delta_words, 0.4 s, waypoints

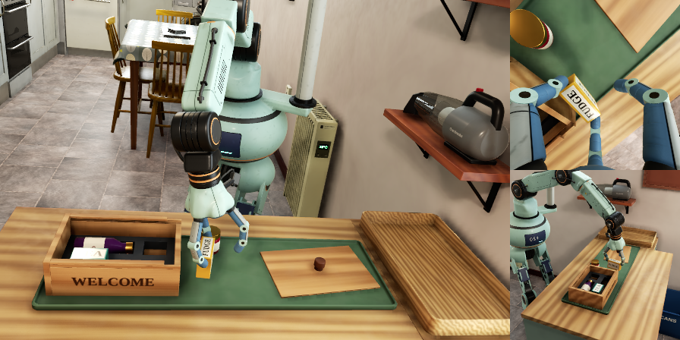R -9 539 756, 24 97 -2, 45 -13 -89, 77, tips 0 -52 147, 35 20 147, -40 24 147. Base. Camera 1365, 5 43 90, 99 -13 0

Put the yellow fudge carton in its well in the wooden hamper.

R left 18 up 34 near 3 cw 17 close 14t500502500i502501500m503497499 B500500500
